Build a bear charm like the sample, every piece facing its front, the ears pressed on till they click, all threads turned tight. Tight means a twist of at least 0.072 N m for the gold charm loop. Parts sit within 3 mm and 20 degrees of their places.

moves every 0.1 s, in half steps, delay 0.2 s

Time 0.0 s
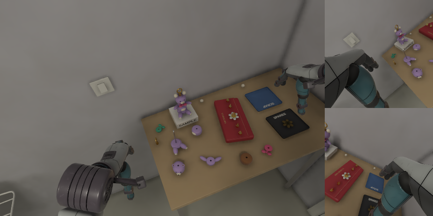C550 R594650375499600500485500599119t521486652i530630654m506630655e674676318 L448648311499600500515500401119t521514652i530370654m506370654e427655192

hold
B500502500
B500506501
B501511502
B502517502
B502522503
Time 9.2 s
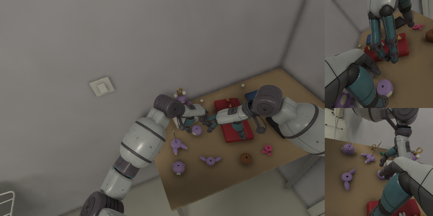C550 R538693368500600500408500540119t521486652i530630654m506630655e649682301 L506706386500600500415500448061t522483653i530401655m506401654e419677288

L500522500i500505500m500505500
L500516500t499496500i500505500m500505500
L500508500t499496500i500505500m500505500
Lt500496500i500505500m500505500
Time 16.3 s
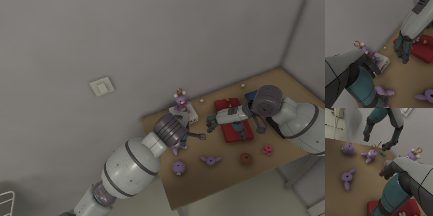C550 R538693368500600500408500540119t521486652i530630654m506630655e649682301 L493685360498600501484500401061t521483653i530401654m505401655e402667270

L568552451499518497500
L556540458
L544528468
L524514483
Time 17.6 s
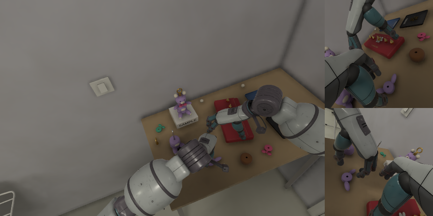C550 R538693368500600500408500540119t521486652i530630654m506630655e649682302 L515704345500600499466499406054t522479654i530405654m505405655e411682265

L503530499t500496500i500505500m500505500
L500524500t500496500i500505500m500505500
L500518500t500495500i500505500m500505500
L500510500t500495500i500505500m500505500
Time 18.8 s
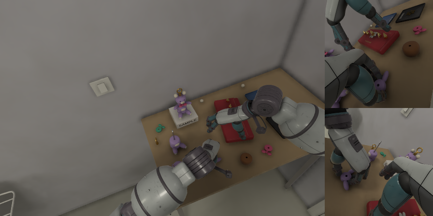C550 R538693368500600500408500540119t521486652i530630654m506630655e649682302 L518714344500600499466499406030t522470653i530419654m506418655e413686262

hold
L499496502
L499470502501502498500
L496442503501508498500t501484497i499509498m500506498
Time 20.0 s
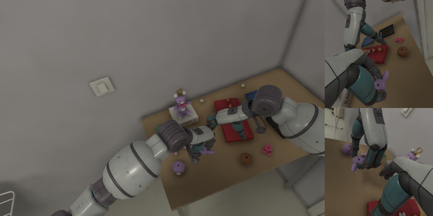C550 R538693368500600500408500540119t521486652i530630654m506630655e649682302 L509695350499600500420499440030t522469653i530419654m506418655e399662269

L466470524500558500500
L467470522498558499500
L469470523498558499500
R500500500 L469470523499558502500
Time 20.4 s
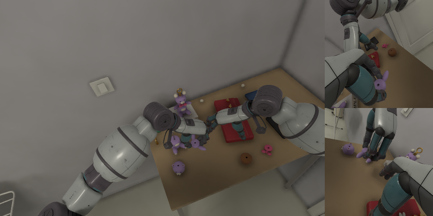C550 R538693368500600500408500540119t521486652i530630654m506630655e649682302 L502688355500600500402500479030t522469653i530419654m506419654e398655274

L470470521499558502500
L470470521499558502500
L467470522499560502500
L467468522499560502500
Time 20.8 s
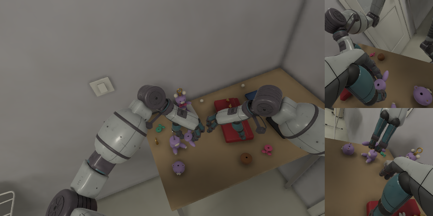C550 R538693368500600500408500540119t521486652i530630654m506630655e649682302 L495681359501600500402501522030t522469653i530419654m506419654e403657285

L469470523498558504500e528470562
L469470523498558504500e513440560
L469470523499560502500e509428555
L470474521499558502500e510430549
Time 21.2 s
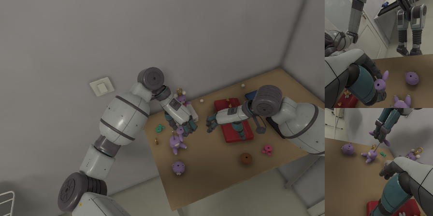C550 R538693368500600500408500540119t521486652i530630654m506630655e649682302 L488674364501600500421501562030t522469653i530419654m506419654e410655297

L473480518499548502500e508440537
L478488514501540503500e504442529
L480494513501538503500e498430523
L480508513499534502500e499436520
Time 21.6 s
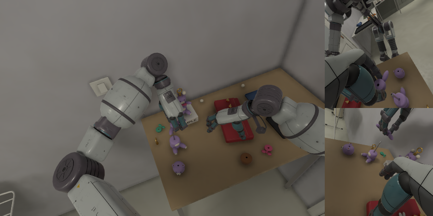C550 R538693368500600500408500540119t521486652i530630654m506630655e649682302 L482669368501600499451501587030t522469653i530419654m506419654e412640307

L484528510499528502500e501458512
L491546505500516500500e500478504
L496550503e497486501
L498534499e496494498
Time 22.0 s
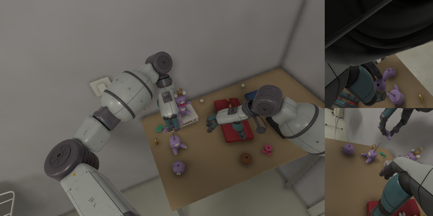C550 R538693368500600500408500540119t521486652i530630654m506630655e649682302 L478673370500600499473501596030t522469653i530419654m506419654e412628311

L500512500502500501500
L500498500t501483496i500510497m500506498
Lt501487497i500507498m500505498
hold
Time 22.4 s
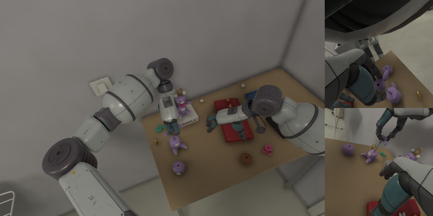C550 R538693368500600500408500540119t521486652i530630654m506630655e649682302 L478679371500600500474501597030t522469653i530419654m506419654e411627311

L503502499498494499500
L505506498497488501500
L504508497497488501500
L504510497
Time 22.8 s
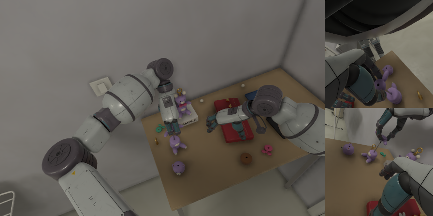C550 R538693368500600500408500540119t521486652i530630654m506630655e649682302 L478679370500600499471501596030t522469653i530419654m506418654e411627311

L501512498500496500500
L500516500
L500522500
L500532500
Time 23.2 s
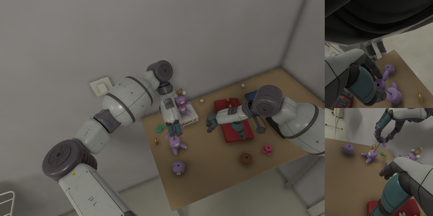C550 R538693368500600500408500540119t521486652i530630654m506630655e649682302 L479681370500600498466502594030t522469653i530419654m506418654e411628310

L500544500
L502554501
L501554503e504512502
L499548502
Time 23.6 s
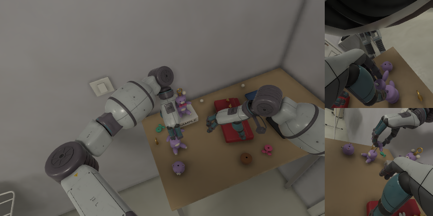C550 R538693368500600500408500540119t521486652i530630654m506630655e649682302 L479690370500600498466502594030t522469653i530419654m506418654e411630310

L500536500t501485497i499509498
L501524498t501487497i499508498m500505499
L500512500
hold
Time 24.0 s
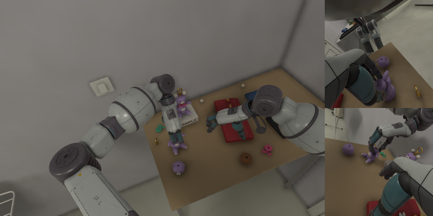C550 R538693368500600500408500540119t521486652i530630654m506630655e649682302 L479699370500600498466502594030t522469653i530419654m506418654e412633310

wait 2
Ri499500500m500494500
Ri496500500m500465495
Ri494500499m501435470
Ri493500499m502436449
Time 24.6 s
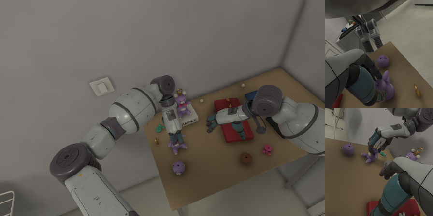C550 R538693368500600500408500540119t521486652i530630654m506629654e649682302 L479700370500600498466502594030t522469653i529419654m505418655e412634310

Rm503461446
Rm502487466
hold
Rm500499496
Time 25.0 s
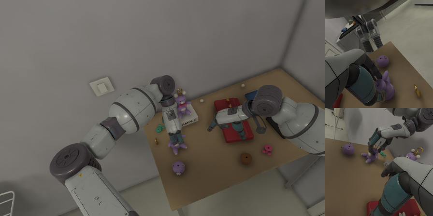C550 R538693368500600500408500540087t521486652i522629653m508558607e649682302 L479700370500600498466502594030t522469653i529419654m505418655e412634310

hold
hold
hold
R500472500t500503501i500490502 Lt500493499i500504499m500503499
R500442500t500506501i500486502 Lt500499500i500501500m500501500
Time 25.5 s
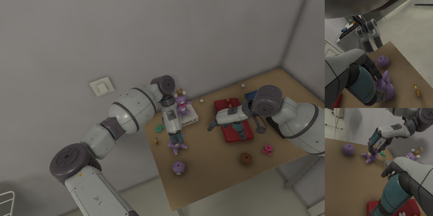C550 R538693368500600500408500540086t521486652i522630653m508555593e649682302 L479700370500600498466502594030t522469653i529419654m505418655e412634310

R502420501t500509501i500485501 Lt500501500i500499500m500499500
R509420500500506500500t500511500i500488500 L500500500500502500500
R537444493500520500500t500511500i500489500 L500500500500500500500t500500499i500499500m500499500
R569484487500534500500t500511500i500489496 L502496501500498500500t500501500i500499500m500498500
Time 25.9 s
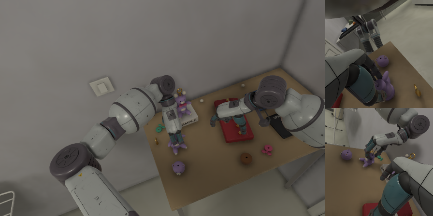C550 R539680368500600500409500540070t522494653i522614654m508555593e648678306 L479700370500600498466502594033t522471654i530418655m505418655e412634310

R587524485500540500500t500511500i501489491 L503470499500498500500t500504500i500495500m500495500
R592552485500538500500t500510500i502490486 L503440499t500508500i500491500m500490500
R590566484500532500500t500510494i502491484 L501420498t500509500i500489500m500489500
R587568485500528500500t501511487i501497492 L496414498500498500500t500510500i500489500m501489500e492466498
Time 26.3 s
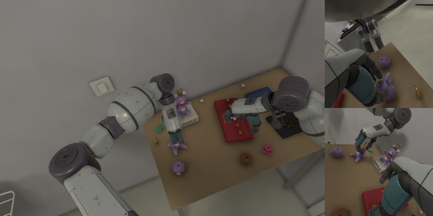C550 R553679365500600500421500562049t522507653i523599648m508555593e658678300 L479696370500600498465502594038t522473653i530414655m505414655e412633310

R582566486500520500500t502510483i501497495 L485416499500488500500t500505500e485462490
R575562487500514500500t501507487 L472428498498476499500i500496500
R564560487499508497500t501504491 L454466493498462499500m500499499
R556554490499504497500t500501500i500501500 L439500493500450500500
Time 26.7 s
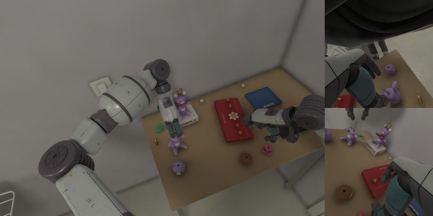C550 R572693362499600500434499575032t524521639i524592636m508555593e672684282 L477677370500600499460501591060t521483653i530402655m506402655e409626309

R546548491t500504500i500495499m500500498 L433518492500444500500
R537540493t500500499i500499500m500499500 L433520492500444500500
R521524497t500500499m500499500 L435520493500446500500
R507510499500500500500t501506497i501495498m500500498 L437520492501446498500
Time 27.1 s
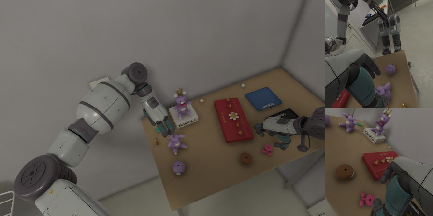C550 R584705360500600500437500577027t524525636i525590635m508555592e681686269 L464677368500600499429501570061t521483653i530402655m506401654e400623297

Rt500501499i500501500m500501500 L437522492501444498500
L435522493502444501500
Rm500500502 L435520493502444501500
L435520491503446499500
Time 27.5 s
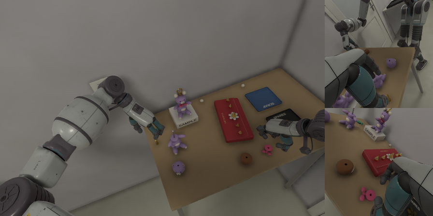C550 R586707360500600500437500577023t524528633i525588634m508555592e683686266 L450681367500600499406501535061t521483653i530402655m506401654e391620280

L435522491503446499500
L437524492502444501500
L440524491500446500500
L442524492500450500500
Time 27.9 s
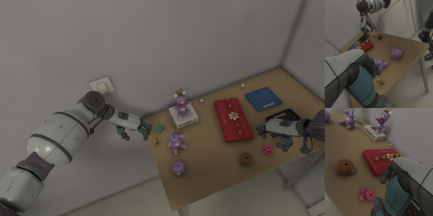C550 R586707360500600500437500577026t524526633i525590635m508554593e683686266 L436686365500600499400500493061t521483653i530402655m506401654e385613264

L452520494502458501500
L465516494502470501500
L481508498502484501500
R502500501
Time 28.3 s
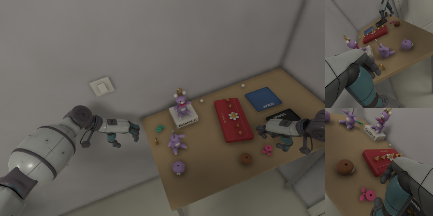C550 R586707360500600500437500577026t524526633i525590635m508554593e683686266 L424690363500600499409500459061t521483653i530402655m506401654e382607252

hold
hold
R496516494500498500500
R494534488499498502500
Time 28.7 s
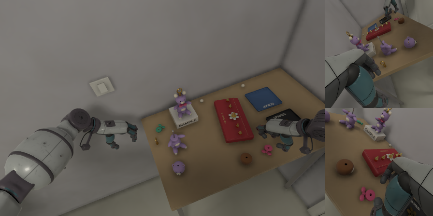C550 R586707360500600500437500577026t524526633i525590635m508554593e683686266 L423691363500600500411500455061t521483653i530402655m506401654e382605250

R497540492499498502500
R499536497
R500528500 L500500500
R499522497
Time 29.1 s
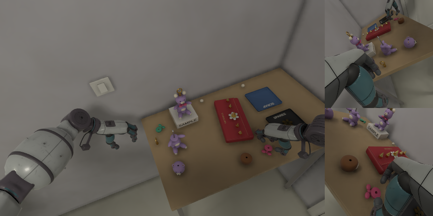C550 R585713358500600500435500576026t524526633i525590635m508554593e683688264 L423691363500600500410500455061t521483653i530402655m506401654e382605250

R498518499
R500514500
R500508500
hold
